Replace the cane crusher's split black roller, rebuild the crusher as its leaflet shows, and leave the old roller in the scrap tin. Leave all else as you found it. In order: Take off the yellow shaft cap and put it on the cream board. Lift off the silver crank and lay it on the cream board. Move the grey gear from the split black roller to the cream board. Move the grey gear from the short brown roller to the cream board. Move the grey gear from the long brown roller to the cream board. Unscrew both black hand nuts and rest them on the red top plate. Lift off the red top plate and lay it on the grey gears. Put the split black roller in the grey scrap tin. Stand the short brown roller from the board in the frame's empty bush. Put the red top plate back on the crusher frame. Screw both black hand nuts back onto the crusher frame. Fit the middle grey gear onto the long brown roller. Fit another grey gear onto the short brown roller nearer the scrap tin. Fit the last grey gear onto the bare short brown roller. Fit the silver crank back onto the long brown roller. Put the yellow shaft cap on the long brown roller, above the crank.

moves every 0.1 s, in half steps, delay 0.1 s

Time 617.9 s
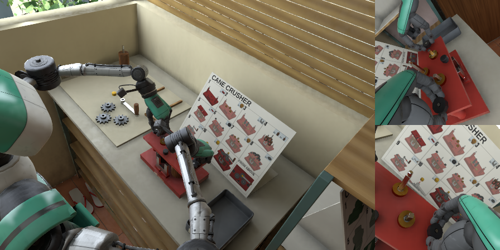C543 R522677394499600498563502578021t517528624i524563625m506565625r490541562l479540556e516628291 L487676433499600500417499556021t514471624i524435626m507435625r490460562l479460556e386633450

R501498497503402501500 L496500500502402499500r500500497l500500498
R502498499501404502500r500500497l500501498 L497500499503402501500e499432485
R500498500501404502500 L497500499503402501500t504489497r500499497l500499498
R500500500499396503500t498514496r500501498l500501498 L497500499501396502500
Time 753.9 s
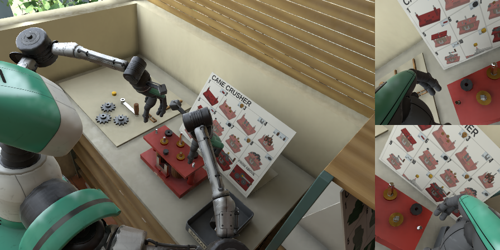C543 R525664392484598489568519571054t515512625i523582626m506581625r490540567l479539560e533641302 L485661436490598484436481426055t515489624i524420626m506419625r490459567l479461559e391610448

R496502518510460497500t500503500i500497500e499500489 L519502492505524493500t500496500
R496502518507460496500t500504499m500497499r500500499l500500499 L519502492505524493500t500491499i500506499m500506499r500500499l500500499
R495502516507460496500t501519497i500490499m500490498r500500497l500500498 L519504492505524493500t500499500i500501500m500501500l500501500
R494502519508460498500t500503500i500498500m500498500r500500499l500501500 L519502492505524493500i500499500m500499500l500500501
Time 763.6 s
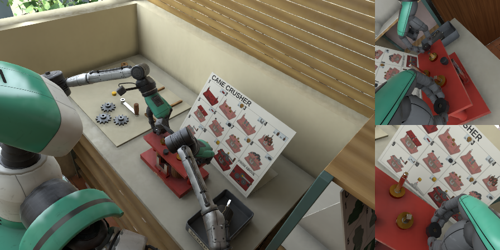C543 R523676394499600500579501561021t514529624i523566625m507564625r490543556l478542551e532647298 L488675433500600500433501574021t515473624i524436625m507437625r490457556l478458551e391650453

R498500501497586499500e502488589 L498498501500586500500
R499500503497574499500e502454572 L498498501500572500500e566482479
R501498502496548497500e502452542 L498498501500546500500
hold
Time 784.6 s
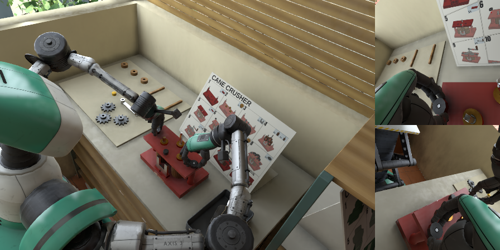C543 R523676394500600499408500538022t514529624i523565625m506566625r490540561l479539555e533636311 L488675433500600499470499405022t515473624i524437626m507436625r490460562l479461556e406610443

R500498500502620499500 L497500499499618498500t501484496r500500497l500500498
R500500500502616499500t502512497r500501497l500501498 L497500499497614499500i498510497r500499497l500500498
R502500499502612499500 L498500501496612497500l500499498
R502498499502604499500 L498500501496604497500t500486496r500499498l500499498e452540517
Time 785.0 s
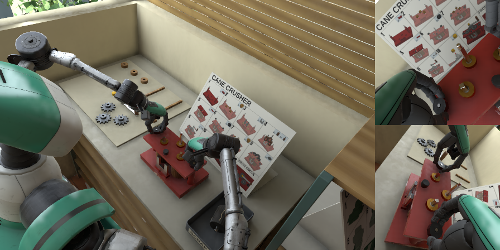C543 R523676394500600499474501596022t516529624i523566625m507566625r490541557l479540552e531634289 L487675433499600500406499466021t516472624i524435626m506436625r490460558l479460553e384617452

R502498499502598499500m499492497r499501499l500501499 L499500503498596496500
R502500499502594499500 L501500502499594498500
R502500499500596500500e506484524 L501500502497596499500r499499499l500499499e516578512
R503500501500600500500t499512496i499494498r500502499l500501499 L501500502497600499500
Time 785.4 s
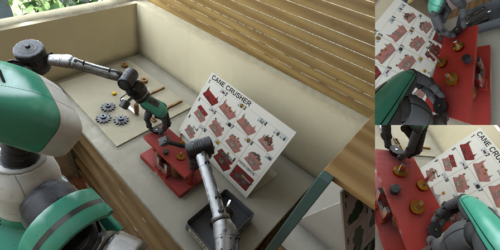C543 R522676394500600500531500595022t517529624i523566625m506566625r490541557l478541552e530633287 L487675433500600501403500524021t516472624i524435626m506436625r490459557l479460552e381623453

R501500502499608498500 L501500502497606499500
R503500501499616498500 L500500500498614501500t499486496r500498499l500499500
R503500501500620500500e507474614 L502498499498620501500
R503500501500616500500 L502498499498616501500
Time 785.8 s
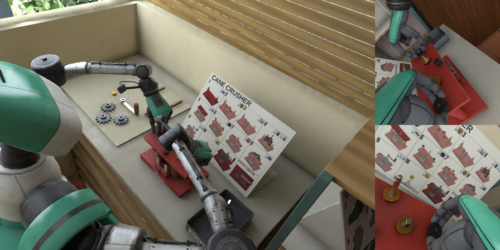C543 R523676394499600501593500538022t516528624i523565624m506565625r490543556l478542551e532628306 L487675433501600501454500589021t516472624i524435626m506436625r490457556l478458551e397636452

R502498499497578499500 L502498499498578501500
R502500499497534499500i500497499m500495498 L502498499498534501500
hold
hold
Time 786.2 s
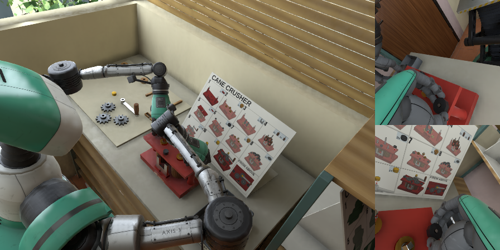C543 R523676394500600500600500504022t515527624i523564624m506565625r490543556l478542551e532627316 L487675433501600500488501599021t516472624i524435626m506436625r490457556l478458551e406637449

L502498499499500503500t499488497m501505498
Lt499491498i498510497m501504499
Lt499489497
Rt500508498i500498500m500497499 Lt500493498i499506498m500502499
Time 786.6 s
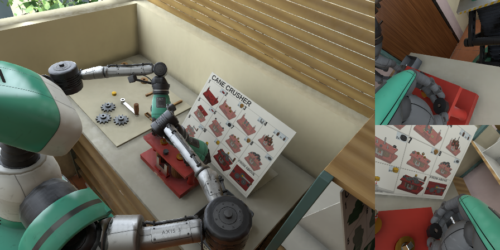C543 R523676394500600500600500504022t515527624i524564624m506565625r490543556l478542551e532627316 L487675433500600499488501599022t515473624i524436626m507436625r490457556l478458551e407637449

R502500499501498502500t500501500i500499500m500499500 L502498499500498500500t500499500i500501500m499500500
R501500497501490502500t500499500i500501500m500501500 L502498499500490500500t500501500i500499500m499499500
R501500497498476501500t500499500i500502500m500502500 L500498500500478500500t500501500i500498500m500499500
R501500497498452501500t500499500i500503500m500503500 L500500500500452500500t500501500i500498500m500498500e453496518
R499500498501418502500t499498500i500503500m500503500 L498500501501418502500t500502500i500497500m500497500
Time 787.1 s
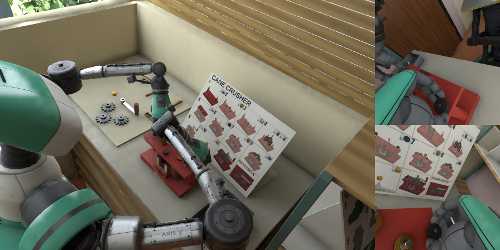C543 R523676394500600500599500511025t515525624i524565624m506566625r490543556l478542551e532627314 L488675433500600499481501598025t515475625i525434626m506435625r490457556l478458551e405637450

R499498498501392502500t499493500i500509501m500509500r500499502l500499501e497516393 L497500499501394502500t500508500i500491500m500492500r500501502l500501501
R498498496500384500500t500493500r500498506l501498505 L497498499500384500500t500509500i499490499m500491500r500502506l501502505e406472519
R498498496502386499500t500495500r500499504l500498504 L497500499501386497500t500506500i499493499r500501504l500501503
R499498498503392501500i500503500m500502500r500497504l501498504 L497496499501392497500t500502500r500503504l501501505
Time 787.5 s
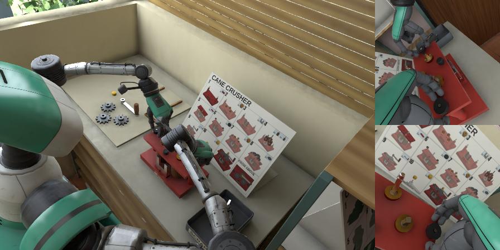C543 R523676394500600498565501576041t515518624i524574625m506575625r490541560l478540554e531631292 L488675433499600500418499558042t515482625i524425626m506426625r490459560l478460554e385632454

R502500499502396504500r500498504l501498503 L498502496500398500500r500502504l501501504
R501498502502398504500l501499503 L500500500500400500500m500499500
R501498502504398503500 L500500500500400500500l500500502e509474495
R500498500504396503500r500500502l500500501 L500498500502398499500i500501500r500499502l500500501
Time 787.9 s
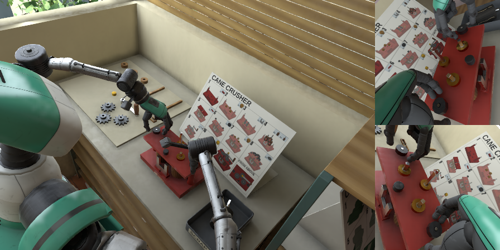C543 R523676394500600498499502600044t515517624i524576625m506576625r490539564l479538558e530634287 L487675433500600499400500490044t515483625i524423625m506424625r490461564l479461559e381626454

R500498500502392504500l500500501 L502498499503392501500
R499498503501386502500r500501501e515504571 L503500501503386501500
R499498503501382502500r500501501l500501501 L503500501502382504500
R499498503501380502500 L500500500502380504500e606468461
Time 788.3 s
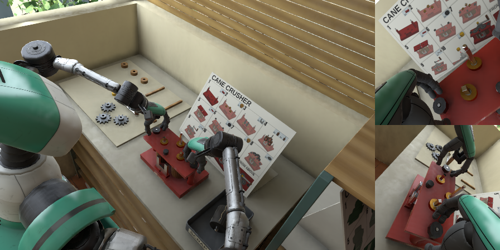C543 R523676393501600499438501578044t515517624i524576625m506576625r490540565l479538559e532635295 L487675433501600499427500432044t515483625i524424625m506423625r490460566l479461559e390622452

R498498501499380503500e502502610 L499498498502378504500
R498498501499380503500 L499498498504378503500e602462441
R498498501499380503500 L499498498502380504500
R498500501498400501500 L499496498502400504500
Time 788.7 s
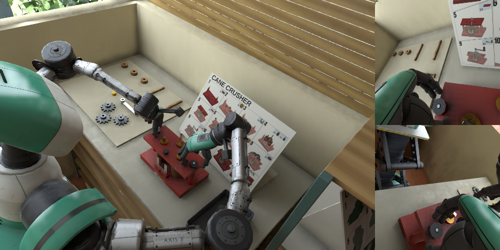C543 R523676394500600500400500507044t515517624i524576625m506576625r490540566l478539560e533635316 L488676433502600498502498400044t515483625i524424625m506423625r490460566l479461559e410617444

R498500501498444501500e490502549 L498500496500444504500e541476462
R498498501499482498500
hold
hold
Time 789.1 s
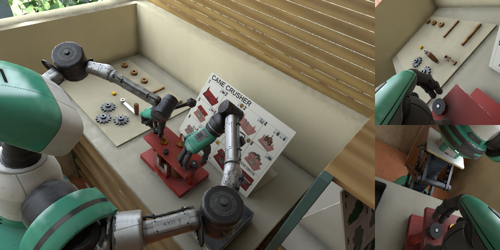C543 R523676394499600500407500462044t515517624i524576625m506576625r490540566l478539560e531635327 L488676432500600500545499411044t515483625i524424625m506423625r490460566l479461559e420613436

Rt500502500i500498500m500498500 Lt500497500i500502500m500503500
R501502502500502500500t500508500i500492500m500493500 L501500502500502500500t500492500i500508500m500508500
R500500500500506500500t500512500i500488500m500488500 L500500500500506500500t500488500i500512500m500512500
R500500500500510500500t500511500i500488500m500488500 L500498500500510500500t500488500i500512500m500512500
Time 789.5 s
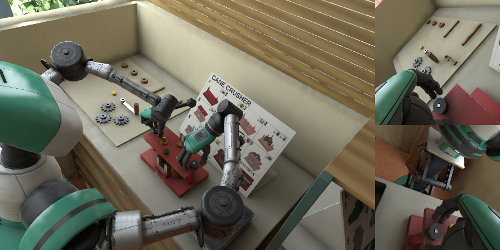C543 R523676394500600500407500463039t515519624i524573625m506573625r490540566l478539560e531635327 L488675432500600499545499411038t515480625i524427625m506427626r490460566l479461559e420613436

R499498498500518500500t500509500i500495500m500495500 L497498499500518500500t500499500i500501500m500501500
R499500498500530500500t501500500i499499500m500499500e505496472 L498500501500530500500t500495498i500501499m500502498r500500499l500500499
R500500500500564500500t502506498i499498499m500497498r500500499l500500499 L498500501500564500500t500489496i499503498m500504497r500500497l500500497
R499500498500598500500t503512496i499495498m499494497r500500497l501500497 L499500503499596498500t500486496i499506498m500506497l501500497e428488539
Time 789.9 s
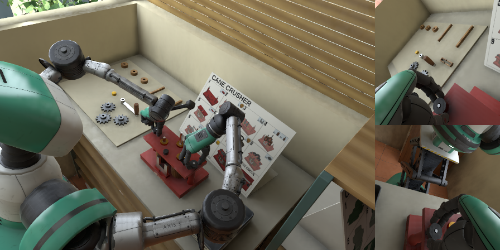C543 R523676394500600500403500475024t514526625i524565626m507566626r490540566l478539560e531635324 L487675432500600500533499406025t516474625i524434625m506434625r490460566l479461559e417612437

R499498498500616500500t502515496i499493498m499493497 L496498502499616498500r500500497
R499498498500620500500t501512496r500500497l501501497e501496388 L496498502499620498500t500487497m500505499r500500497l501499498e397500544
R500498500500620500500t501512497i499493498m500491497r500500497l501500498 L496500502499620498500l500500498
R502498499502620499500r500500497l500500498 L496498502497620499500r500500497l500500498
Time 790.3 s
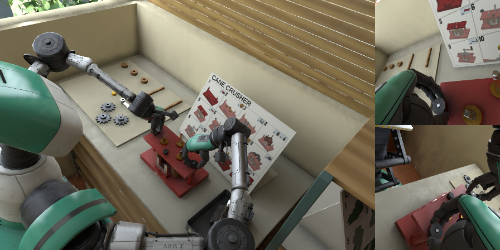C543 R523676394500600499416500555021t515529624i524564625m506566625r490540562l479540556e533635301 L488676433500600500453500412022t517473624i524436624m506435624r490460561l479460555e396612448

R502498499502616499500r500500497l500500498 L498498501499616498500l500500498
R503498501502610499500e485488433 L499500503498610496500t498488497i499506499m500506498r500499497l500499498e427532521
R503498501502604499500r500501497l500501498 L499500503498604496500
R504496498502600499500 L499498503498598496500
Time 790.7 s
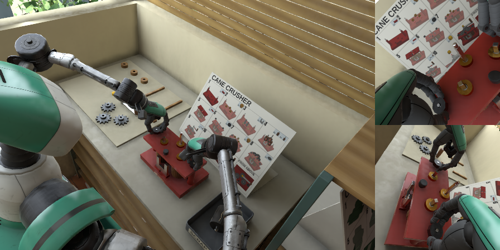C543 R522676394499600499471501596021t515529624i524564625m506566625r490540560l479540554e531634289 L487675433499600500407499463022t517472624i524435625m506435625r490460559l479460553e384617452

R504498498501598497500 L501498502499596498500r499499499l500499498
R504498498499598498500t500512497r499501498l500501498 L501498502499598498500e516574512
R504498498499600498500 L501498502499600498500e534584509
R504498500499608498500 L502500504497606499500r500499499
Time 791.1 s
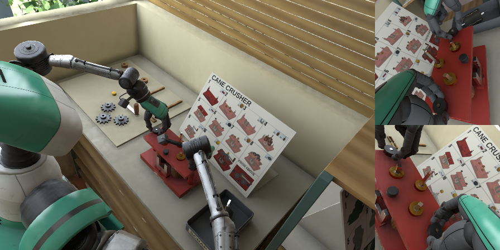C543 R522676394499600500545501589021t516529624i524564625m506566625r490541557l478541551e531631290 L487675433500600500407500538022t517472624i524435625m506435625r490458557l478459551e384631455

R504498500499616498500t499512497r500502499e512472595 L503498501497614499500
R504498498499620498500 L503498501497620499500
R504498498499616498500e499474616 L504498500497618499500e609508467
R502498499499582498500 L504496498499584498500
